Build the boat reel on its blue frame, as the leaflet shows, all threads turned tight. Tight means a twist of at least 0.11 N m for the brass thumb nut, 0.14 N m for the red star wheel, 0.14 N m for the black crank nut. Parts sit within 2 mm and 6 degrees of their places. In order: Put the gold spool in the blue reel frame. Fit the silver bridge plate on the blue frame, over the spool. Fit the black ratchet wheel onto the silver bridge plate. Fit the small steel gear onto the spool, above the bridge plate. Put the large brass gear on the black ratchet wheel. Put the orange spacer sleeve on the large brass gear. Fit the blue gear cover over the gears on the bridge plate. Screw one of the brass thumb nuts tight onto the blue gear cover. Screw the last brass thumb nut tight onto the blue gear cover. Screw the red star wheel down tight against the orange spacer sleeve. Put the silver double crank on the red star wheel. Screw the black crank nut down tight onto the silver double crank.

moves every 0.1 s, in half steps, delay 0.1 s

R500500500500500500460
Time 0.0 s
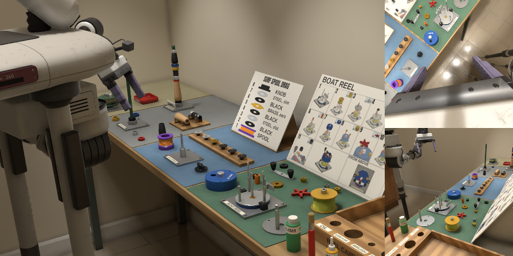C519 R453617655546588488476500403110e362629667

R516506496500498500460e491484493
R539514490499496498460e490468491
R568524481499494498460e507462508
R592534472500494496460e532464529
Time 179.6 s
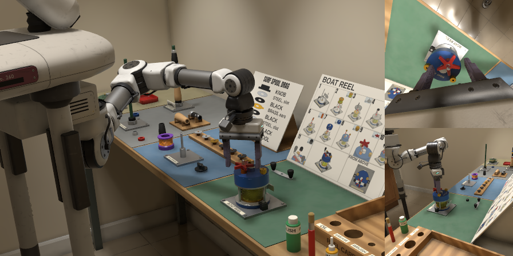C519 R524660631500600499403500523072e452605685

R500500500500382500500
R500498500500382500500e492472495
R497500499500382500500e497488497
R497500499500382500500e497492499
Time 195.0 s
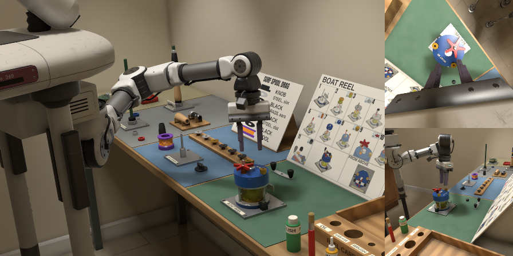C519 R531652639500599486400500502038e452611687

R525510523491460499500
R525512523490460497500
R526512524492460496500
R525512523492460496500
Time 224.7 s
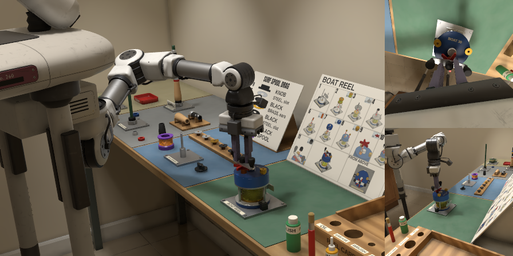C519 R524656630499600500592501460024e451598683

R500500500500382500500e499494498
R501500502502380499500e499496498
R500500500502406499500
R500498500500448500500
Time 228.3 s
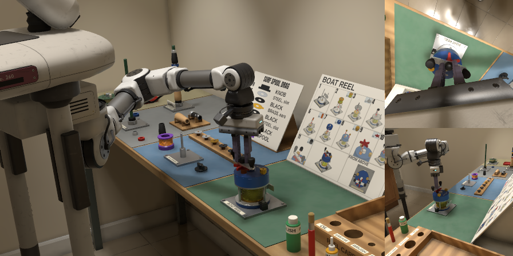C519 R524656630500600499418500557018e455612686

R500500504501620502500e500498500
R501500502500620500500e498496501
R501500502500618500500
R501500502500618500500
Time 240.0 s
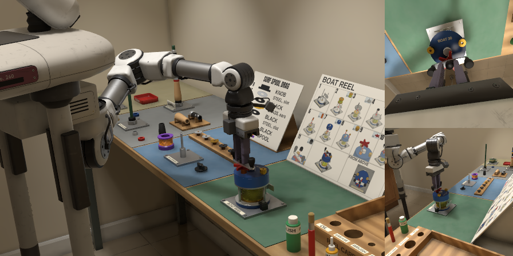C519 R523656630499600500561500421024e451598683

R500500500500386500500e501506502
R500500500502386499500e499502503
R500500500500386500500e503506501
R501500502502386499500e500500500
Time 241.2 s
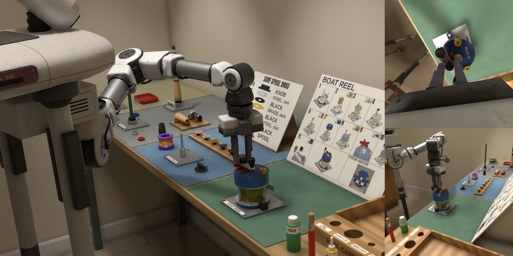C519 R524656630499600499596501528021e451597683

hold
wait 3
R497500499500544500500e507524506
R497500499500590500500
R497500499499618503500
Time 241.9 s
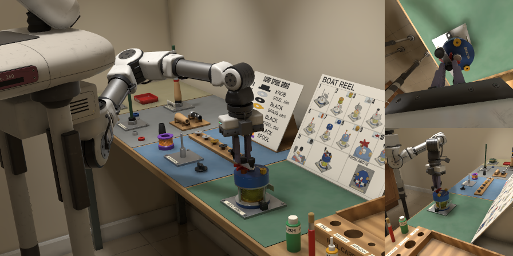C519 R524656631500600500598500520018e451598684

R497500497499620503500
R495500498499620503500
R495500498499620503500e509542507
R493500498499622503500
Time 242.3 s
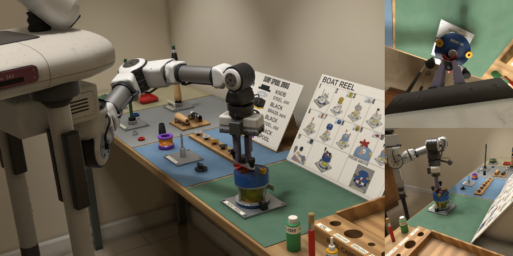C519 R524656630500600500576500435018e453608686

R493500498499622503500
R493500498499620503500e501506502
R492500501499620503500
R492500501499620503500
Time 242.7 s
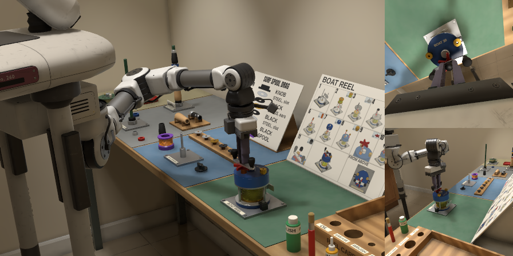C519 R524656630500600499515499401018e454612686

R492500501500622504500e499492498
R492500503501622504500e497488499
R492500503501620504500e502502499
R493500505501620502500e496500501
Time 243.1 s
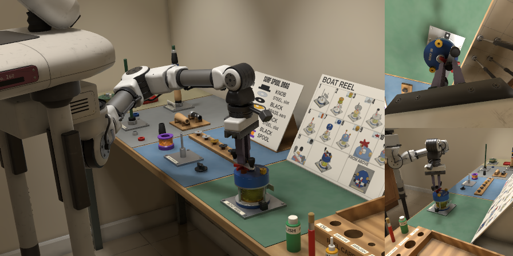C519 R524656630500600499438499422018e454611686

R493500505501620502500e497492499
R493500505501620502500
R496500506501620504500e500496500
R496500506501620502500e499494498
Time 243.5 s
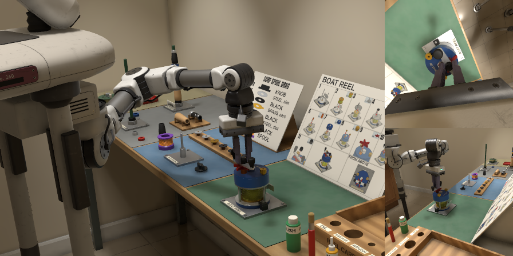C519 R524657630500600499400500491018e454612686

R496500506501620502500
R498500505501620502500e499492498
R498500505501620502500
R500500504500620500500e499506503
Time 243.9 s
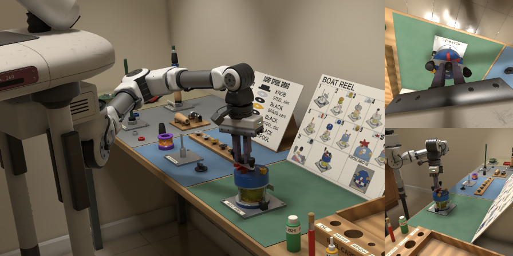C519 R524657630499600499433500574018e454611686

R500500504500616500500e499492498
R500500504500598500500
R499500503502574499500
R499500503500550500500
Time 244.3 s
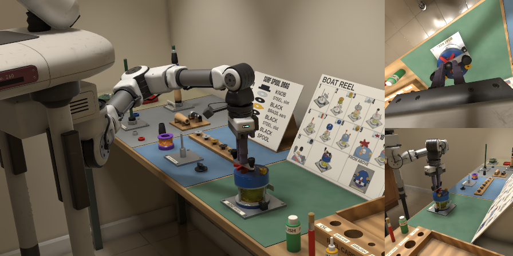C519 R523657630499600499497501600018e454612686

R501500502500534500500
R501500502500520500500
R501500502502512499500
hold
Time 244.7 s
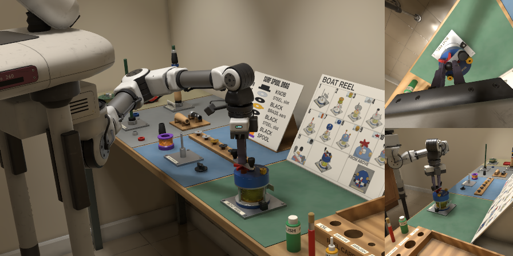C519 R523657630499600499517501598018e455613686

hold
R501500502500514500500
R501500502500524500500
R500500500501522502500
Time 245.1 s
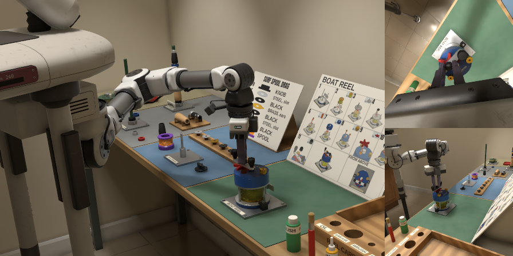C519 R524657630499600499522501598018e455613686

R498500501501514502500
hold
hold
R498500501500500500510
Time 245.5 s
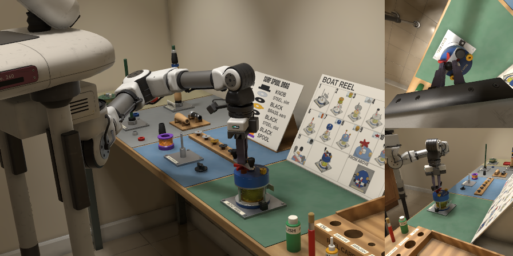C519 R524657630499600499532501595018e455614686

R498500501500500500506
hold
hold
R500500500
hold
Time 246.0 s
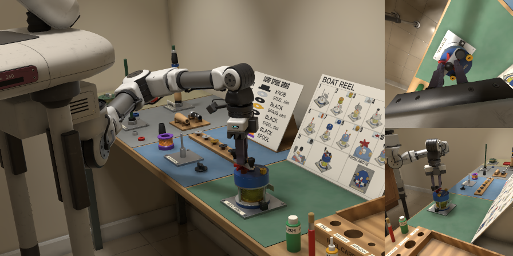C519 R523657630499600500532501595024e455614686

hold
hold
R500480500
R500456500
R497432499
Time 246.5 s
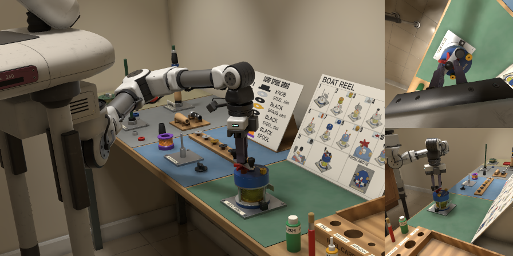C519 R523654630499600499532501595024e455613686

R490422497
R476418494e486450492
R460420489500500500540e475454496
R442430483500500500540
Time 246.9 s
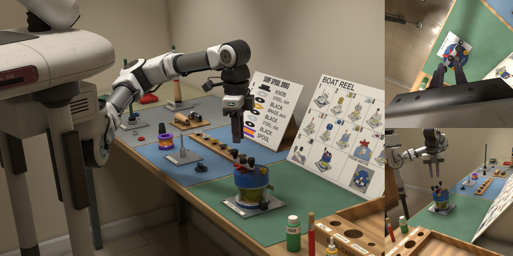C519 R520639630499600500532501595024e454606685

R433440480500500500540
R441456484500500500540
R457468488500500500540
R478484493498500501540
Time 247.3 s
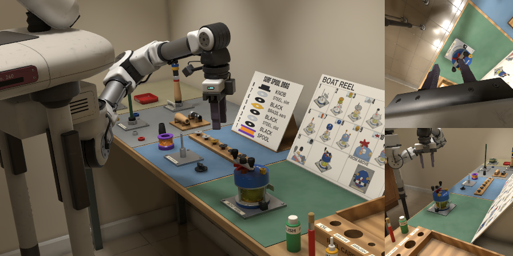C519 R508628626500600500532500595054e448599685

R492494496499500503540
R498500501501500502540
R500502500500500500540
R500502500500500500532
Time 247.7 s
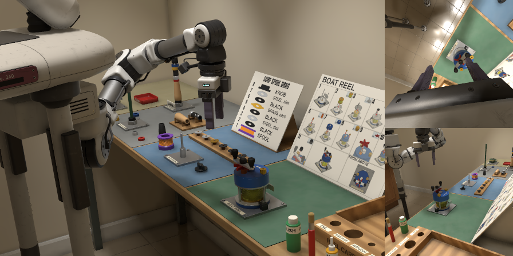C519 R507627626499600500532501595092e446598685

hold
hold
hold
hold
